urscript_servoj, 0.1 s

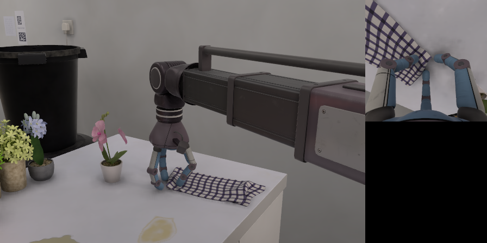R joints -21 125 125 1 -89 -48, 696 253 995, 1 2 -100, 36 93 3, 38, tips 0 -26 146, 24 14 147, -24 14 147. Torso joints 761. Camera -77 369 1367, 94 -18 -28, -19 -98 0
servoj([-0.3667, 0.125, 0.125, 0.0186, -1.5541, -0.8377])
rq_move(186)
set_thumb([0.000, -0.026, 0.146])
set_index([0.024, 0.014, 0.147])
set_middle([-0.024, 0.014, 0.147])
set_torso([0.761])

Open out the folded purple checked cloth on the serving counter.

servoj([-0.3659, 0.125, 0.125, 0.0231, -1.5501, -0.8384])
rq_move(184)
set_thumb([0.000, -0.028, 0.146])
